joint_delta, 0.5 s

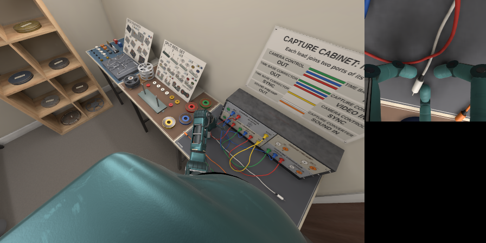R joints -35 20 84 -30 -78 -131, 487 216 858, 0 0 -100, -97 26 0, 32, tips 0 -24 136, 21 12 136, -21 12 136. Torso joints 732. Base. Camera 81 48 1614, 40 37 -84, 68 -73 0

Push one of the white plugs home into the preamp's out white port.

R500499500500501500489t500507500i495497500m505497500 B500500500
